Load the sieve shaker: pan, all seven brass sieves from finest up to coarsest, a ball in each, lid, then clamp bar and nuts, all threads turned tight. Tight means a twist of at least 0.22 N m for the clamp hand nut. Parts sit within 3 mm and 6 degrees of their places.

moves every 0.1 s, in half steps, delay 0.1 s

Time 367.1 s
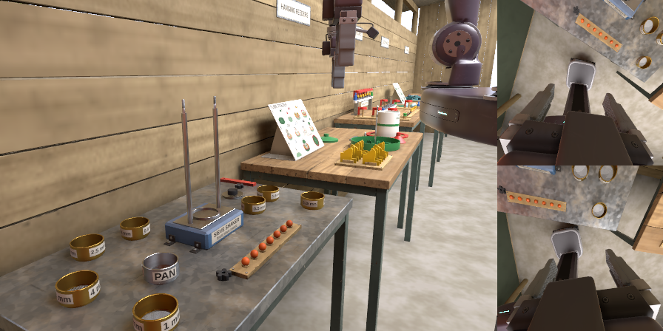C514 R562508513499600500518500598094e612406494 L547494440500600500518500598094e597405405

hold
B503501498
B510503494
B521505488
L494502499 B532508482
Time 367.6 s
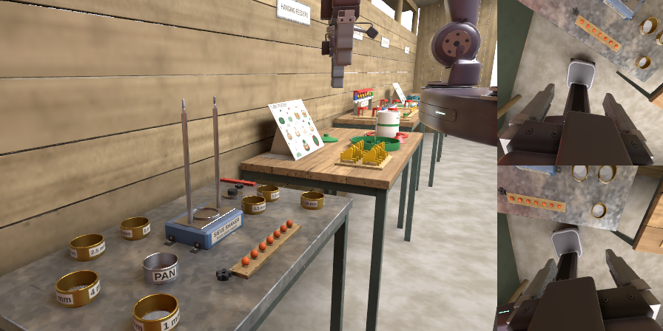C514 R561508513499600500519500598094e611406494 L545494441499600500519500598094e595405405

B542510476
B550512471
R498500498 B556513467
B562514464
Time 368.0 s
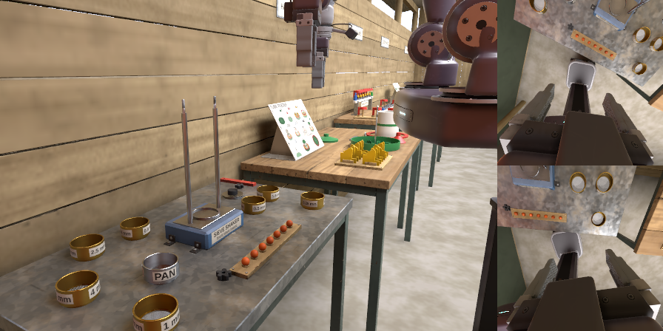C514 R547508518499600500526500596094e597406495 L526494446500600501527500596094e576405407

B565514462
B567515461
B567515461
B565515462
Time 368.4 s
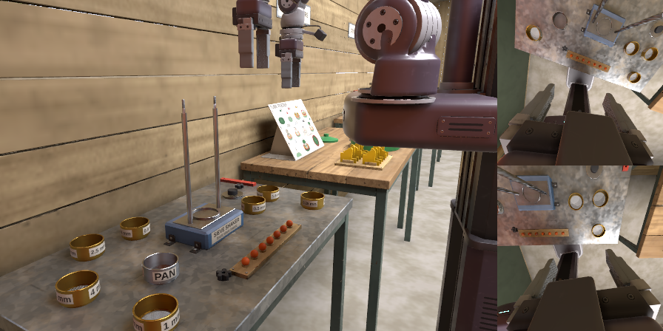C514 R528508527499600500537500593094e576406498 L499494458500600500537500593094e546405413

B562514464
B556513467
B549511471
B540510476
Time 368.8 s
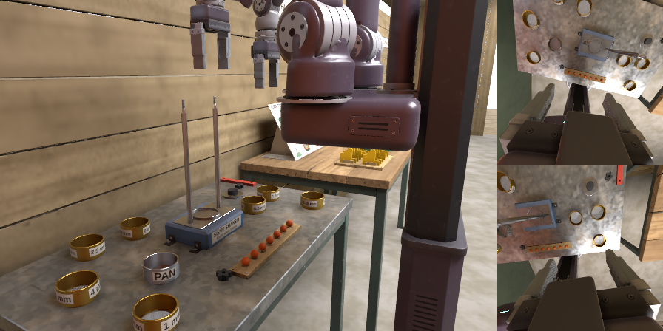C514 R511508537499600500546500589094e556406504 L476494471500600500547500589094e517405422

B531508482
B520505488
B509502495
hold
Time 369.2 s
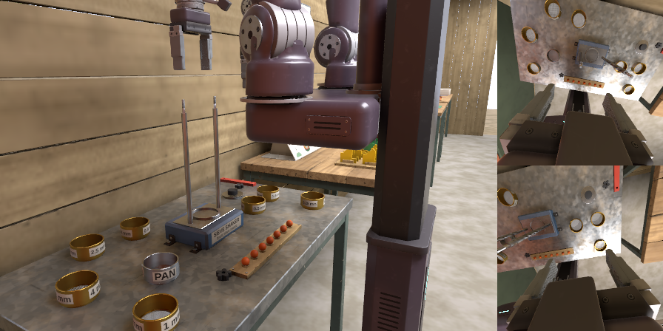C514 R504508542500600500551500586094e546406507 L465494478500600500551500586094e502405428

hold
hold
R498500500
hold
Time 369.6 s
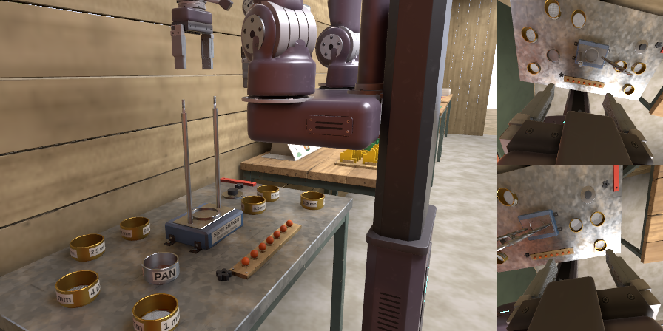C514 R505508541499600501550500586094e545406507 L466494478500600501551500586094e502405428

hold
hold
R520530500500490500500 L497532486500510500500
R536564502500480500500 L487566473500518500500
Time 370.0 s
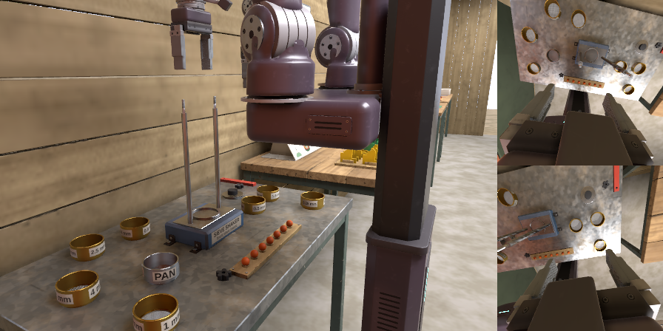C514 R505508542499600501550500587094e545406507 L466494478500600501551500586094e501405428

R547584503500474500500 L482588464500524500500
R553592503500470500500 L482594460500528500500
R557596502500468500500 L484598457500528500500
R559596502502468500500 L484600457500528502500
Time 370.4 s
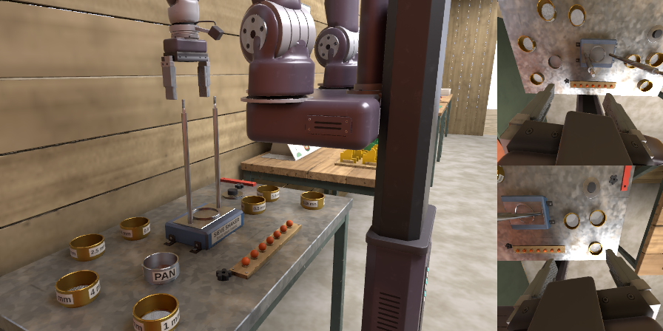C514 R515527543499600500532500595094e541410514 L462513471501600500566499575094e496407433

R559596504502468500500 L482600458500530502500
R557596504502468500500 L482598458500530502500
R557598504502468500500 L480600458500528500500
R557598502502470500500e491580591 L480600458500528500500
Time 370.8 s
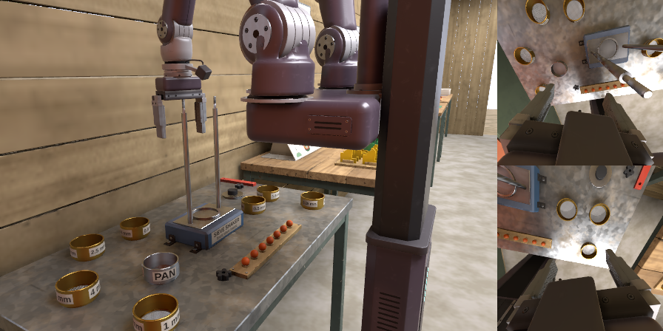C514 R527547544500600500509500600094e536420529 L458535462500600500580499560094e483414440

R555596503500468502500 L482600458500528502500
R555594505500468502500 L482600458500528502500
R557596502502468500500 L482600458500530502500
R557596504502470500500 L480600458500530502500
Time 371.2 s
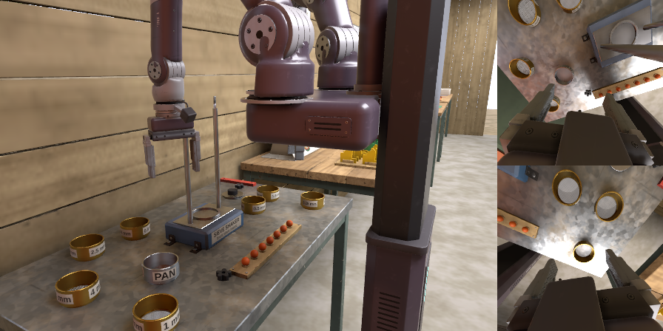C514 R539568545499600499487501599094e537439548 L454556453501600500591499542094e467429445

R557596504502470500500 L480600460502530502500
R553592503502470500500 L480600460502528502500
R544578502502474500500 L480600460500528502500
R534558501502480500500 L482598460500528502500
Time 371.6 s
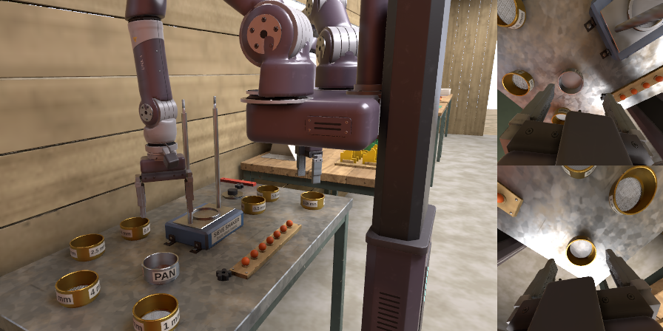C514 R550588546499600499466500594094e547460560 L449578445501600500597499522094e453448444

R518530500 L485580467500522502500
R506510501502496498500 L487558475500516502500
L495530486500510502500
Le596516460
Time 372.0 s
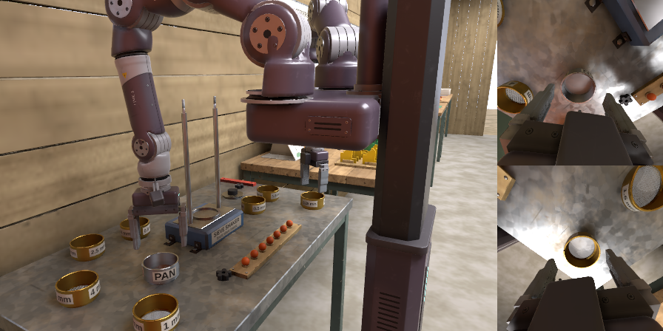C514 R553594546499600500459500591094e552469563 L446593438500600500600500507094e445465439

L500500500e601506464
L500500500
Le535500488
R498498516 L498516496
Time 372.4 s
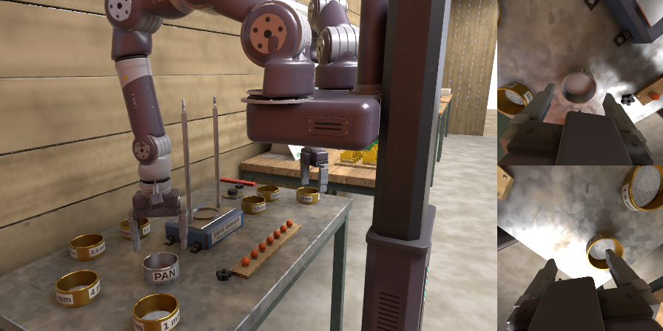C514 R553594546500600500459500591094e552469563 L446594438500600500600500507094e444467439

R497496547 L499542492
R493496567 L497558492
R490500563 L498558496
R494498545 L498542498
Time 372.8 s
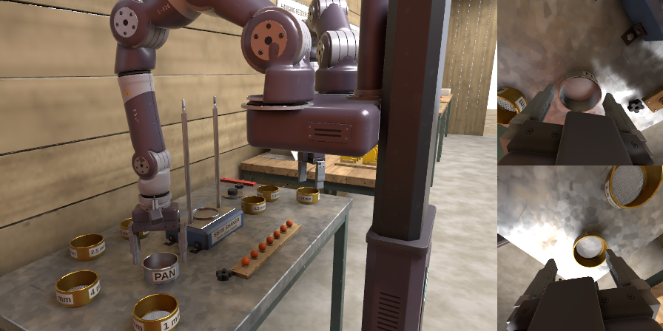C514 R552593556500600500459500591094e552467563 L446603437500600500600500507094e447474437

L500522498
hold
R500500498
L502500500
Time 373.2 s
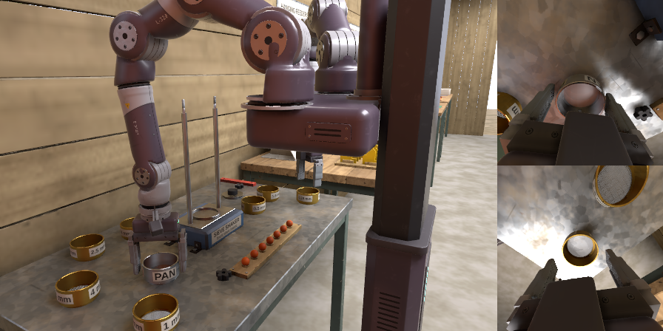C514 R551593560499600500459500591094e551466564 L446607437500600500600500507094e446480437

R500500500
L502500498500498500476
L500500498
L500500500500500500500
